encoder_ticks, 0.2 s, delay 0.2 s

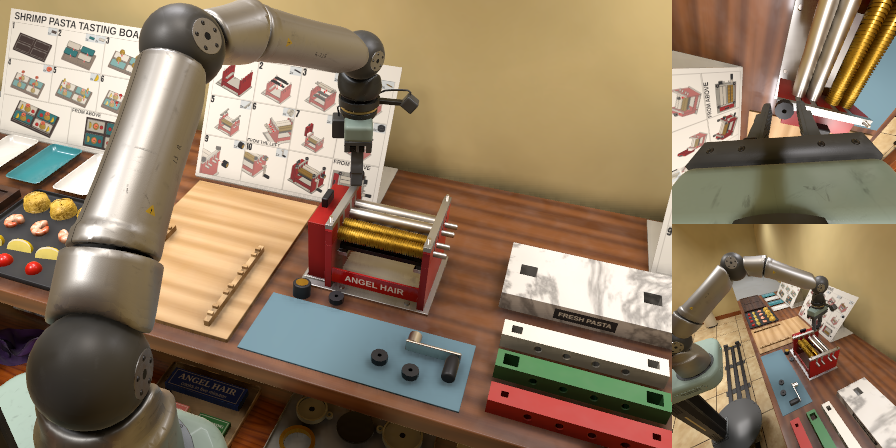R joints -15 52 -37 70 31 67 47, 679 -60 160, 0 0 -100, -94 -33 0, 35. Torso joints 590. Base. Camera -286 -372 777, 76 28 -59, 35 -94 2
1882,2638,1627,2847,2400,2812,2588,35,590,0,0,2048

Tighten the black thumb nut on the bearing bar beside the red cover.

1956,2606,1769,2846,2281,2787,2033,35,590,0,0,2048
